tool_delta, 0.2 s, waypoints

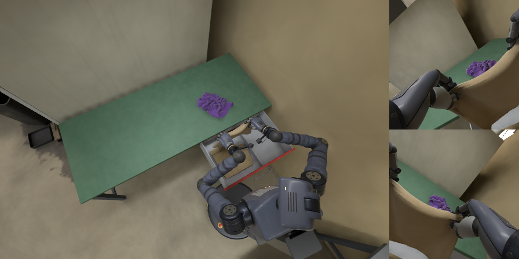R 383 1118 497, -27 92 28, -44 -38 82, 0, tips 17 50 120, 24 63 128, 4 52 124, -13 49 122, -28 52 109. L 209 1118 402, -11 93 36, 43 37 -82, 0, tips 21 -43 123, 22 -61 127, 4 -56 125, -13 -50 121, -27 -52 109. Base. Camera 2183, 1 92 38, 100 -1 0

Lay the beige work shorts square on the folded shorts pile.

R497511525498501499500t504530481i495468486m500491495r500500500l500500500 L498491525502500499499t500463477i497529487m501512494r500500500l500500500 B500500500
